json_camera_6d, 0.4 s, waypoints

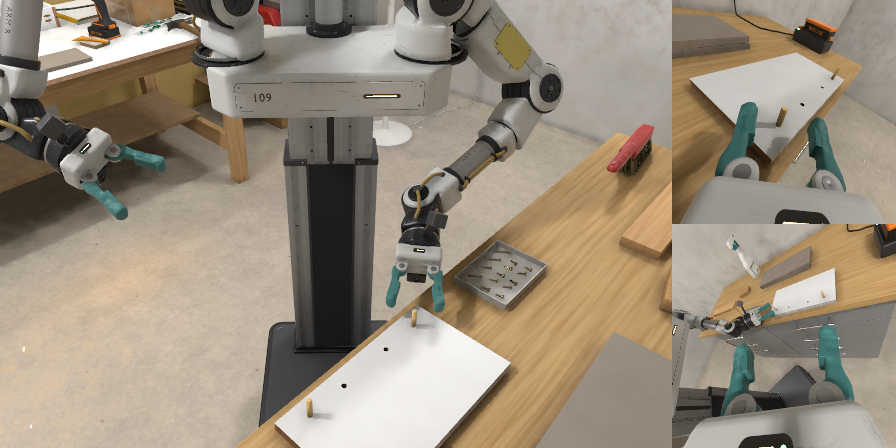R -263 -50 743, 88 48 -2, -42 75 -50, 72. L 122 116 858, -15 76 -63, -99 -9 13, 57. Camera 652, -1 -80 -59
{"right": {"position": [-0.263, -0.050, 0.743], "rotation": [0.227, -0.448, -0.865, -0.422, 0.755, -0.502], "gripper": 0.072}, "left": {"position": [0.122, 0.116, 0.858], "rotation": [-0.046, -0.639, -0.768, -0.987, -0.089, 0.133], "gripper": 0.057}}

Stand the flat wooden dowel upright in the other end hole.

{"right": {"position": [-0.263, -0.050, 0.743], "rotation": [0.227, -0.449, -0.864, -0.422, 0.754, -0.503], "gripper": 0.072}, "left": {"position": [0.129, 0.043, 0.864], "rotation": [-0.046, -0.636, -0.770, -0.987, -0.090, 0.134], "gripper": 0.071}}
